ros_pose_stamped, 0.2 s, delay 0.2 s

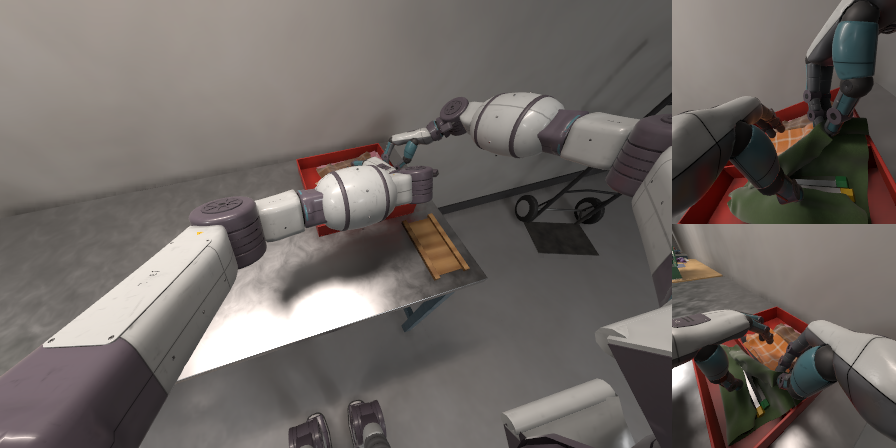R 740 -368 95, -32 40 -86, 78 63 0, 0, tips 22 54 151, 32 70 154, 6 67 153. L 714 -276 74, 34 8 -94, -85 -40 -35, 99, tips 22 2 153, 30 -118 155, 6 -118 155. Base. Head -14 54. Camera 163 -18 673, 56 -14 -81, -25 -97 0
right_pose: {position: {x: 0.7400, y: -0.3675, z: 0.0952}, orientation: {x: -0.416, y: -0.870, z: -0.116, w: 0.238}}
right_gripper: {position: 0.0000}
right_thumb: {thumb_x: 0.0216, thumb_y: 0.0537, thumb_z: 0.1510}
right_index: {index_x: 0.0319, index_y: 0.0695, index_z: 0.1543}
right_middle: {middle_x: 0.0064, middle_y: 0.0671, middle_z: 0.1532}
left_pose: {position: {x: 0.7137, y: -0.2762, z: 0.0742}, orientation: {x: -0.827, y: 0.533, z: -0.126, w: 0.128}}
left_gripper: {position: 0.0993}
left_thumb: {thumb_x: 0.0216, thumb_y: 0.0018, thumb_z: 0.1531}
left_index: {index_x: 0.0301, index_y: -0.1175, index_z: 0.1547}
left_middle: {middle_x: 0.0056, middle_y: -0.1183, middle_z: 0.1547}
base: {forward: 0.0000, left: 0.0000, turn_left: 0.000}
head: {pan: -0.250, tilt: 0.951}

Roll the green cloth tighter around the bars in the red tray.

right_pose: {position: {x: 0.7402, y: -0.3673, z: 0.0953}, orientation: {x: -0.416, y: -0.870, z: -0.116, w: 0.238}}
right_thumb: {thumb_x: 0.0249, thumb_y: 0.0774, thumb_z: 0.1399}
right_index: {index_x: 0.0295, index_y: 0.0493, index_z: 0.1453}
right_middle: {middle_x: 0.0068, middle_y: 0.0587, middle_z: 0.1489}
left_pose: {position: {x: 0.7095, y: -0.2852, z: 0.0639}, orientation: {x: -0.828, y: 0.531, z: -0.125, w: 0.130}}
left_gripper: {position: 0.0994}
left_thumb: {thumb_x: 0.0214, thumb_y: 0.0014, thumb_z: 0.1533}
left_index: {index_x: 0.0301, index_y: -0.1177, index_z: 0.1547}
left_middle: {middle_x: 0.0056, middle_y: -0.1188, middle_z: 0.1547}
base: {forward: 0.0000, left: 0.0002, turn_left: 0.000}
head: {pan: -0.248, tilt: 0.951}
